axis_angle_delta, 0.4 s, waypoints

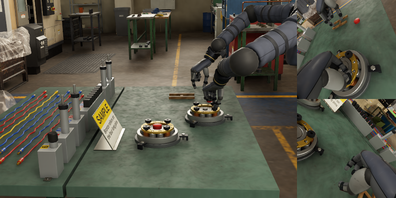R 534 -131 958, 0 0 -100, 84 55 0, 19, tips 15 23 125, 15 70 126, 6 43 74, -10 40 66, -22 39 59. L 416 92 923, -1 0 -100, -65 76 0, 0, tips 24 -50 117, 17 -55 123, 7 -45 63, -10 -41 57, -22 -41 51. Base. Camera 147 1788 1435, 31 -91 -27, -95 -32 -3

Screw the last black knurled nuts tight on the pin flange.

right position: 0.0 0.2 0.0; rotation: -1.00 0.00 -0.01 0.1; gripper: 1.8; thumb: 0.0 0.0 0.0; index: 0.0 -0.1 0.0; middle: 0.0 0.0 0.0; ring: 0.0 0.0 0.0; little: 0.0 0.0 -0.1
left position: 0.3 0.8 0.1; rotation: 0.73 -0.20 0.65 0.7; gripper: 1.7; thumb: -1.0 2.8 0.7; index: -0.2 -1.6 0.2; middle: 0.0 0.1 0.7; ring: 0.0 0.1 0.6; little: 0.0 0.2 0.5
base: 0.0 0.0 0.0
